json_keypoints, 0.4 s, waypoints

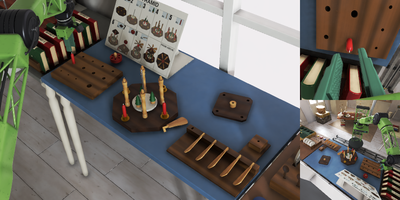R 1062 295 871, -1 0 -100, -99 -13 1, 28. Base. Camera -194 -662 1950, 66 31 -68, 37 -93 -6
{"arm": {"points": [1062.8, 295.3, 991.3, 1086.1, 298.2, 871.1, 1038.1, 292.0, 871.4]}, "base": [0.0, 0.0, 0.000]}

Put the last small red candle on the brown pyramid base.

{"arm": {"points": [1065.3, 301.4, 978.4, 1088.7, 304.4, 858.3, 1040.7, 297.6, 858.5]}, "base": [-0.1, -0.1, 0.000]}
